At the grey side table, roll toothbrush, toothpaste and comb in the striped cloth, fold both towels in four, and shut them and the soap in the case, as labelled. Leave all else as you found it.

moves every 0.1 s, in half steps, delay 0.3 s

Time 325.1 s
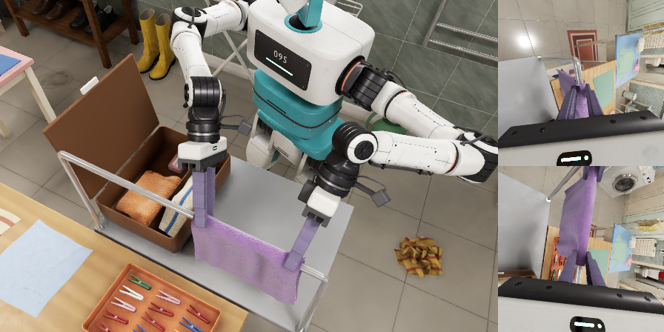C553 R484675349501577436465440428022e467636465 L527675328466580451464440428022e621645375

R500492503500500500497 L503488505
R500492503499500501497 L503488505
R499490504499500501497 L503486505499500501497
R500494503497500500497 L501492501500500500497
R497500500500500500497 L501502501501500499497
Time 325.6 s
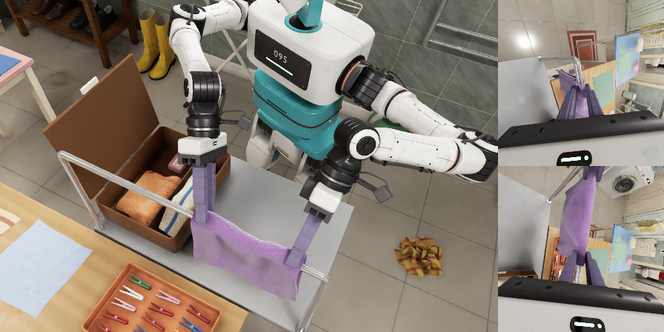C553 R484673351501577436464440428021e466635466 L528673329466580450465440428021e621645375

R499502501501500501497 L501502501501500499497
R499500501500500500497 L503500503500500500497
R499502501500500500497 L501498501500500500497
R500502503500500500497 L500498503
R500500503501500501497 L502496504500500500497
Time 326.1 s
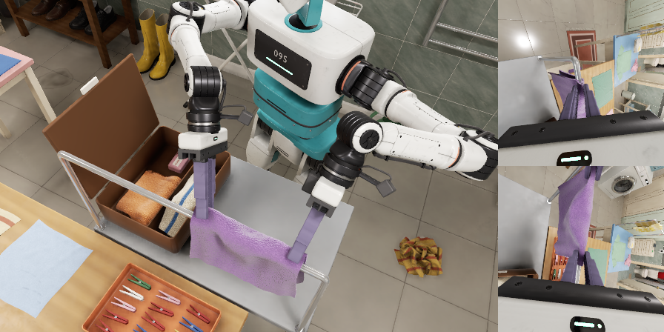C553 R484671352501576435465440429015e465634467 L529671330466580450465440428014e621645375

R500498503500500500497
R502496504500500500497 L503496503500500500497
R502496504500500500497 L501496501
R501498501500500500497 L500500500500500500497
L500502500
